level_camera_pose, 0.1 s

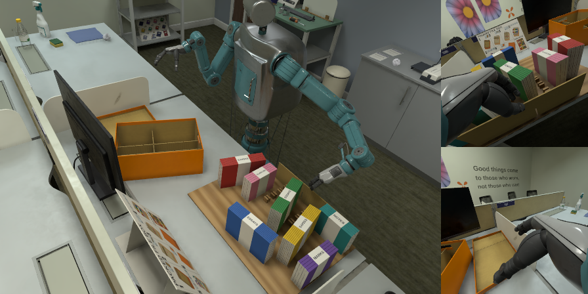R -232 800 1563, -29 70 -66, -95 -12 29, 96, tips 15 -12 123, 21 106 124, 4 106 125. L 464 969 924, -27 92 27, 80 6 60, 18, tips 15 -30 125, 21 -64 126, 4 -63 125. Base. Camera 1862, 4 65 76, 100 -7 0
R442700641471570434405488529096t500500500i500500500m500500500 L616742481473592527580506560018t500500500i500500500m500500500 B500500500

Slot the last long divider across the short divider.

L616747481473593527580506560018
